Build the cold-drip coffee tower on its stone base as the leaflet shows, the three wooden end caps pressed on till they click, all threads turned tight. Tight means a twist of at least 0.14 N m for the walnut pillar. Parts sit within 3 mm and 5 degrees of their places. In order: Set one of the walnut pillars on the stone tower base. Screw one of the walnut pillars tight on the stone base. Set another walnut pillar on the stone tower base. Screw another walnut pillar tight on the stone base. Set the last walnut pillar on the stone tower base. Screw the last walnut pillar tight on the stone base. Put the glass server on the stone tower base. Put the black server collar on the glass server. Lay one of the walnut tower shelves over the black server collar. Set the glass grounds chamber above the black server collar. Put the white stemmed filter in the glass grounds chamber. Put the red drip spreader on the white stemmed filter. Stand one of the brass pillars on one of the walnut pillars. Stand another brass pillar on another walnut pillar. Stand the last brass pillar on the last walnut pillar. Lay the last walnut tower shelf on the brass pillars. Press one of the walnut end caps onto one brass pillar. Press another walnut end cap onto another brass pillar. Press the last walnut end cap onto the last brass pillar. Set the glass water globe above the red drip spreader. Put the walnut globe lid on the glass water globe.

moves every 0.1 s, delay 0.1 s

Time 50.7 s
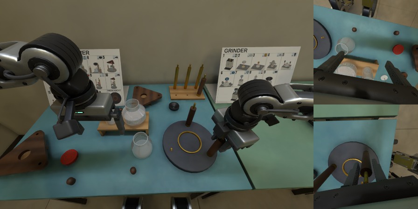C546 R556595295500600500532500405034e623531269 L463574295500600500400500500110e392526282 E500546

R500500500500443500500e501496500
R500500500500443500500
R500500500500443500500
R500500500500443500500
R500500500500443500500
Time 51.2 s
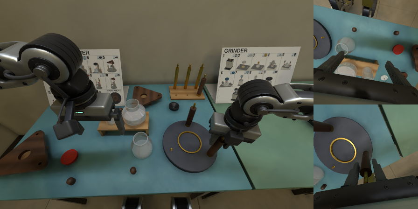C546 R556595295500600500598500481034e623530269 L463574295500600500400500500110e392526282 E500546

R500500500500443500500e500496501
R500500500500443500500
R500499500500443500500
R500500500500443500500
R500500500500443500500e500497501
